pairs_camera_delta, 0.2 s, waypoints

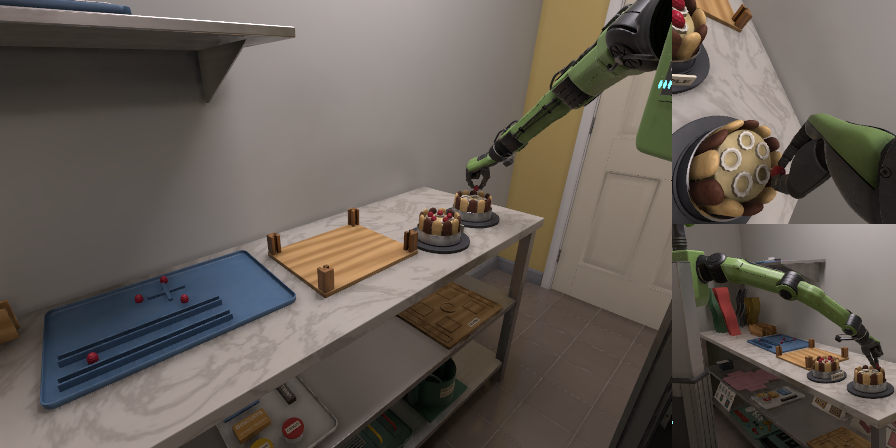R 522 -143 1277, 22 72 66, -86 -18 48, 5, tips 15 31 125, 16 59 126, 7 44 67, -10 42 59. Base. Camera 1323, -3 -92 -39

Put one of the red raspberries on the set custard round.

position x=+1 y=+11 z=+5 grip=-5 thumb thumb_x=+0 thumb_y=+6 thumb_z=-2 index index_x=+0 index_y=-6 index_z=-2 middle middle_x=+0 middle_y=+0 middle_z=+1 ring ring_x=+0 ring_y=+0 ring_z=+0 | base forward=+0 left=+0 turn_left=+0.0
